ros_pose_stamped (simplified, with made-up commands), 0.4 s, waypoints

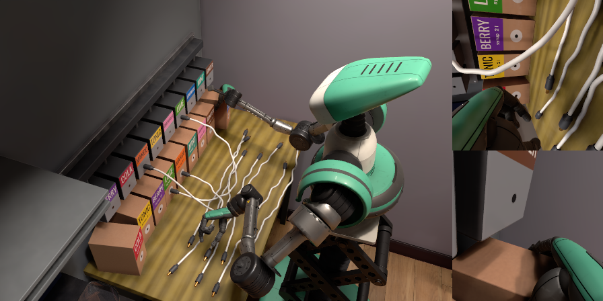R 644 -472 140, 49 -21 -85, 12 -94 31, 93, tips 17 -8 124, 22 106 124, 4 93 126, -12 100 122, -29 99 105. L 400 237 80, 3 74 -67, -100 3 0, 16, tips 15 -25 124, 15 -69 125, 7 -44 74, -10 -40 66, -21 -39 60. Base. Camera 45 981 1264, 27 -68 -68, -93 -36 0
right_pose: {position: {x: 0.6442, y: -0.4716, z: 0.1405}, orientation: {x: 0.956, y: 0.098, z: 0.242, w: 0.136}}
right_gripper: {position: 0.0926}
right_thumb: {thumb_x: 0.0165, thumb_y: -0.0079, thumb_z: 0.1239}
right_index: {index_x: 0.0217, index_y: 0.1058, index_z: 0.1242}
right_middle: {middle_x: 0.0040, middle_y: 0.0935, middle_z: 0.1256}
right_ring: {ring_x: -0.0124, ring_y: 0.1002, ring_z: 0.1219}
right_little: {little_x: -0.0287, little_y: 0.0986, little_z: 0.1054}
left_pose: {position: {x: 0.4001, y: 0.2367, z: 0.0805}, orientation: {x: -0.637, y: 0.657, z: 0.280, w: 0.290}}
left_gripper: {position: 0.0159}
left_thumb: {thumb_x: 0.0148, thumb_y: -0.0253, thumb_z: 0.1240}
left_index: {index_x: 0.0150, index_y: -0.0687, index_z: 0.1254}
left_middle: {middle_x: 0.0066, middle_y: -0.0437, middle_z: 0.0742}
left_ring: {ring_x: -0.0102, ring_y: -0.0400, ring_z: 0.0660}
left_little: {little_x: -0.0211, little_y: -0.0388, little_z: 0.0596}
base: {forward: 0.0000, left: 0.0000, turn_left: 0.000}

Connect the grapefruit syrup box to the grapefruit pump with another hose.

right_pose: {position: {x: 0.6461, y: -0.4709, z: 0.1385}, orientation: {x: 0.956, y: 0.103, z: 0.242, w: 0.132}}
right_gripper: {position: 0.0948}
right_thumb: {thumb_x: 0.0168, thumb_y: -0.0094, thumb_z: 0.1237}
right_index: {index_x: 0.0216, index_y: 0.1069, index_z: 0.1241}
right_middle: {middle_x: 0.0039, middle_y: 0.0949, middle_z: 0.1254}
right_ring: {ring_x: -0.0124, ring_y: 0.1021, ring_z: 0.1216}
right_little: {little_x: -0.0287, little_y: 0.0975, little_z: 0.1054}
left_pose: {position: {x: 0.4000, y: 0.2371, z: 0.0806}, orientation: {x: -0.636, y: 0.657, z: 0.280, w: 0.290}}
left_gripper: {position: 0.0165}
left_thumb: {thumb_x: 0.0149, thumb_y: -0.0245, thumb_z: 0.1240}
left_index: {index_x: 0.0149, index_y: -0.0683, index_z: 0.1251}
left_middle: {middle_x: 0.0065, middle_y: -0.0438, middle_z: 0.0744}
left_ring: {ring_x: -0.0103, ring_y: -0.0402, ring_z: 0.0654}
left_little: {little_x: -0.0208, little_y: -0.0388, little_z: 0.0595}
base: {forward: 0.0006, left: 0.0000, turn_left: 0.000}
